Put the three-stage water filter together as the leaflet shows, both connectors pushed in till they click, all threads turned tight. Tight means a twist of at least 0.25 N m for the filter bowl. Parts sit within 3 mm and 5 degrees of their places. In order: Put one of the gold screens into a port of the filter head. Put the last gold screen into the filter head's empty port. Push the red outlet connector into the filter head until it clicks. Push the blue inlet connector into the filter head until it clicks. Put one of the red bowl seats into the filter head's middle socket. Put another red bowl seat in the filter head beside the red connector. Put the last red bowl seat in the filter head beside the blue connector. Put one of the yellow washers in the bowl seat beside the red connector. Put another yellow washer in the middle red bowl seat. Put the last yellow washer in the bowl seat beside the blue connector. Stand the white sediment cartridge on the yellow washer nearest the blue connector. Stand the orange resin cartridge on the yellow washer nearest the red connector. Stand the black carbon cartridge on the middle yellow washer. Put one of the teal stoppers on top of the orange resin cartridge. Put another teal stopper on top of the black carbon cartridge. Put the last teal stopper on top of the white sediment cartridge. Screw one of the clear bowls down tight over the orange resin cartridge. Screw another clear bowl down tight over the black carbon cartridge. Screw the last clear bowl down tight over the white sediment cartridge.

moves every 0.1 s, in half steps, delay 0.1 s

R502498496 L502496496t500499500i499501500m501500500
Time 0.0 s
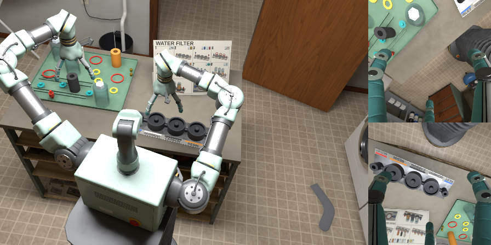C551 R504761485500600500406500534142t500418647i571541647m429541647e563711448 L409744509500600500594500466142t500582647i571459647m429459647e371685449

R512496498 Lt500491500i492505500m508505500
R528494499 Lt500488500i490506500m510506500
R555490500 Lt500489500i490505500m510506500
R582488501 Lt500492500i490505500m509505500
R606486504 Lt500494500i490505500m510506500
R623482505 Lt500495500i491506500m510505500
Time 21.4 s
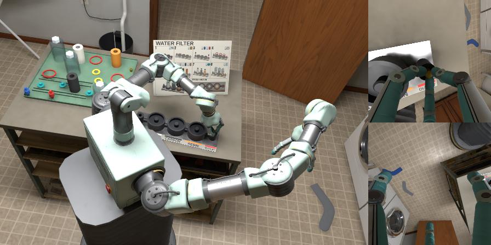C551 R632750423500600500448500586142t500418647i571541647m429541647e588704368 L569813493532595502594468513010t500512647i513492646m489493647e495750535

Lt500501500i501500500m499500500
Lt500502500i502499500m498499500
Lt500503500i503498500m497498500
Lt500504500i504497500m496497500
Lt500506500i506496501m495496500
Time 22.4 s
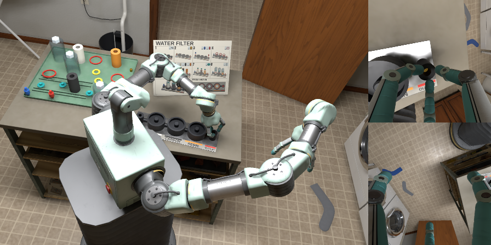C551 R632750423500600500448500585142t500418647i571541647m429541647e588704368 L569813493532595502594468513026t500520647i519490646m481489647e495750535

L497476500i505496502m501501500
L497466500
L497462500i496502500m502501500
L499470498i494504500
L499480498i495504499m501501500
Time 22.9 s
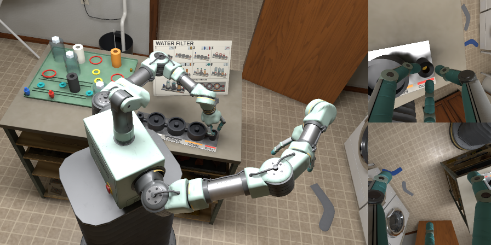C551 R632750423500600500448500585142t500418647i571541647m429541647e588704368 L569809493532595502594468514029t500520647i523486647m482489647e495748535

Li497502499
hold
hold
L480492501500498500500
L459488504501496502500
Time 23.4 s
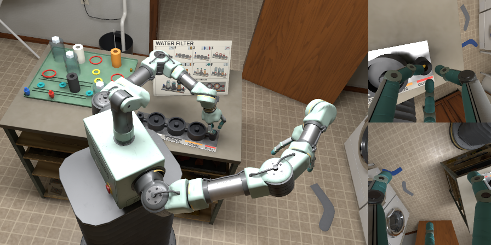C551 R632750423500600500448500586142t500418647i571541647m429541647e588704368 L568807493532595502594468514024t500520647i518490647m483490647e494746535

L427486507500492503500
L403488509498490504500
L380492516498486504500
L365496523498484507500
L356498528498484507500
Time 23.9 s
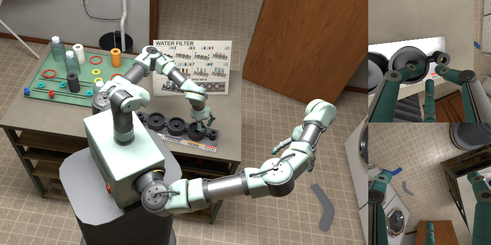C551 R632750423500600500448500586142t500418647i571541647m429541647e588704368 L553805495530595504593470519024t500520647i518490647m483490647e486745540

L353498534498482507500
L354498538498482507500
L356498544497482508500
L362498557497482508500
L370498569497480508500e345482509
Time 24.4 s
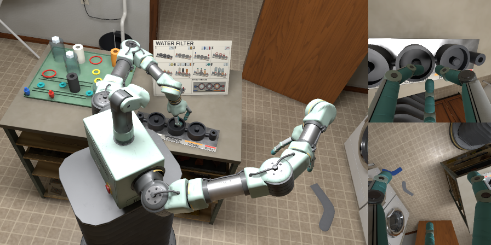C551 R632750423500600500448500585142t500418647i571541647m429541647e588704368 L524805502525597506591474531024t500520647i518490647m483490647e462745547

L380498584497480508500e340484497
L386498595497480508500e336480487
L387500596497480508500
L383502594497480508500
L378504585497480508500
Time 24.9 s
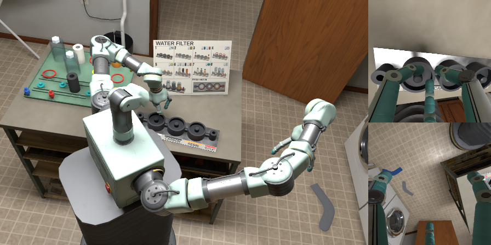C551 R632750423500600500448500586142t500418647i571541647m429541647e588704368 L501806520520598506588480544024t500520647i518490647m483490647e429741547

L374506581495480507500
L382508587495480507500
L392510598495478507500
L408510610495480507500
L418510623495480507500
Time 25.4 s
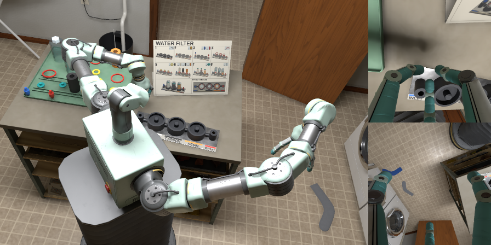C551 R631750423500600500448500586142t500418647i571541647m429541647e588704368 L476808540514599505581486558024t500520647i518490647m483490647e398739534

L429510629497480505500
L436510634497480505500
L442508636497480505500
L449508641497480505500
L458508641497482505500
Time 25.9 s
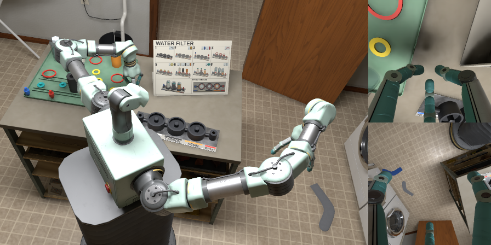C551 R632750423500600500448500585142t500418647i571541647m429541647e588704369 L464810564510599503573491567024t500520647i518490647m483490647e395738532

L465508643497482505500
L470508644497482505500
L475508643497484505500
L481510632498484504500
Re500502506 L487512614500488503500e607516543
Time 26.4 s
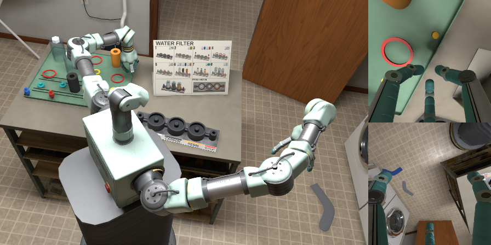C551 R632750423500600500448500586142t500418647i571541647m429541647e588704368 L457813595506600500564496576024t500520647i518490647m483490647e410741541

L491520582500490503500
L494520555
L496516529
hold
hold
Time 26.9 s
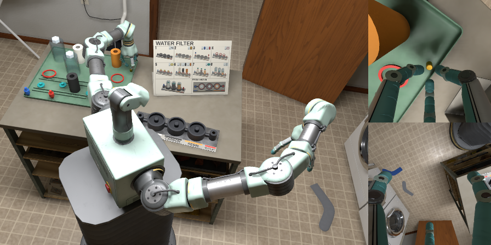C551 R632750423500600500448500585142t500418647i571541647m429541647e588704368 L456817607505600499561498579024t500520647i518490647m483490647e421743545

hold
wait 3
L502496496
L502494493
hold
hold
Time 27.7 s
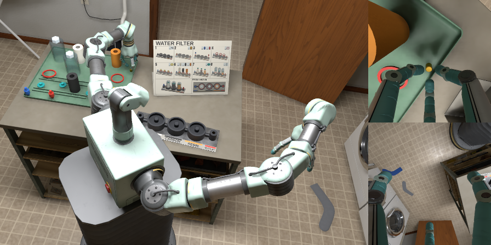C551 R632750423500600500448500586142t500418647i571541647m429541647e588704368 L456817607505600500561497579024t500520647i518490647m483490647e422743545

hold
hold
L500520497
L502540496
L502542496
hold
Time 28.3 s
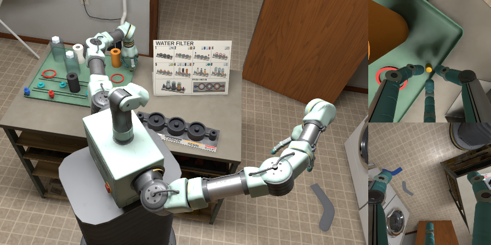C551 R632750423500600500448500586142t500418647i571541647m429541647e588704368 L456820607505600500561497579024t500520647i518490647m483490647e423744545

L499508496
hold
hold
hold
Lt500495500i496502500m504502500
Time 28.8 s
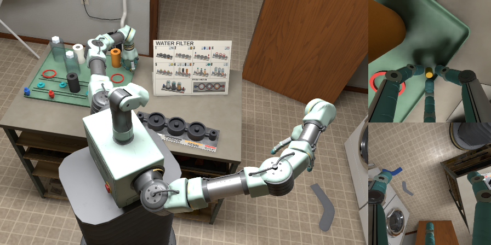C551 R632750423500600500448500585142t500418647i571541647m429541647e588704368 L456823607505600500561497579024t500520647i518490647m483490647e423746545

Lt500494500
Lt500494500i496503500m505503500
Lt500494500i496503500m505503500
Lt500494500i495503500m505503500
Lt500497498i497501498m503502498
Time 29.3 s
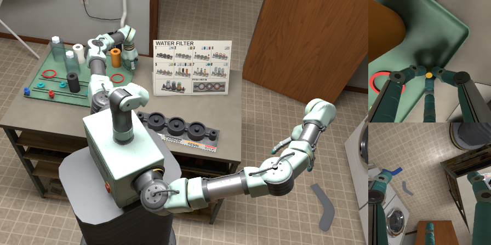C551 R632750423500600500448500586142t500418647i571541647m429541647e588704368 L456823607505600500561497579013t500513648i514492647m488493647e423746545

Lt500495496i493504495m507504495
Lt500492495i489507493m511506493
Lt500491496
L500492497t500491496
L499486496
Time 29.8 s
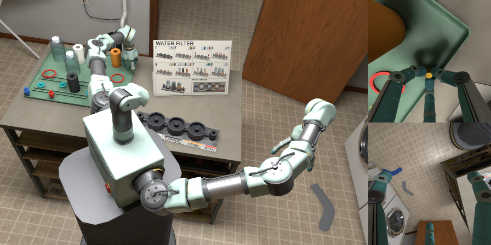C551 R632750423500600500448500585142t500418647i571541647m429541647e588704368 L456823607505600500561497579010t500512647i513493646m489493646e423746545

L499472493
L499458483
L495452454
L491454421
L492462389
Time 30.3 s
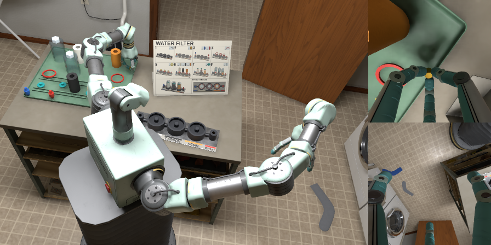C551 R632750423500600500448500585142t500418647i571541647m429541647e588704368 L456818604505600500561497579010t500512647i513493646m489493646e420743544

L495468368
L504474354
L515476351
L527476350497500500500
L538476354
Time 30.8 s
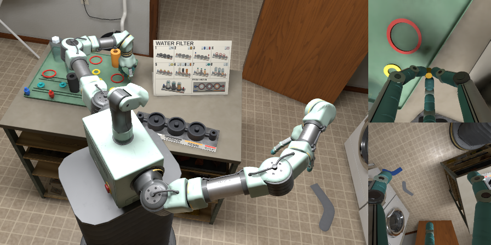C551 R631750423500600500448500586142t500418647i571541647m429541647e588704368 L457812578505600501561497579010t500512647i513493646m489493646e400739536

L554476360
L566476365
L579476374
L592476382
L603476393
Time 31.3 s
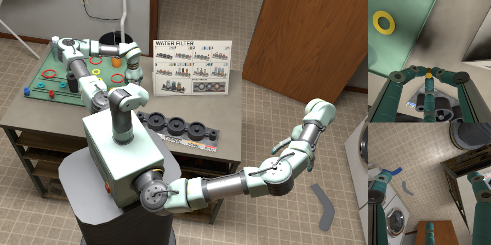C551 R632750423500600500448500586142t500418647i571541647m429541647e588704368 L469808552505600500561497579010t500512647i513493646m489493646e397738534

L613476404
Re501502507 L622476415e622510554
L625476425
L618478438
L607480450
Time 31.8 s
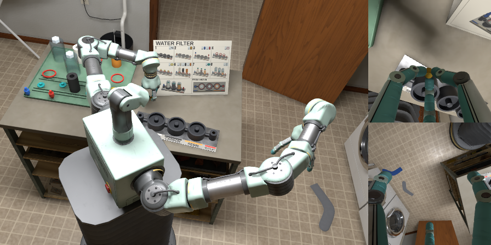C551 R632750423500600500448500585142t500418647i571541647m429541647e588704368 L494804534505600499561498579010t500512647i513493646m489493646e422741545

L585484464
L563488475
L537492484
hold
hold
